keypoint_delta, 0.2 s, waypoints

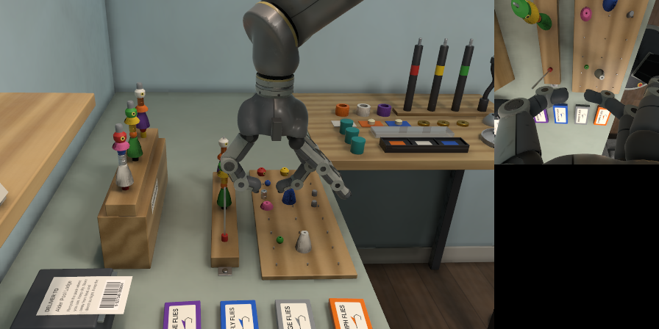R 47 413 716, -1 100 0, 100 1 5, 25, tips 0 -25 158, 30 123 159, 0 23 160, -30 124 157. Camera 538, 1 45 89, 100 -2 0

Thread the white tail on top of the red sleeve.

R537532500502500500502499500t500499500i500502498m500500500r500499501
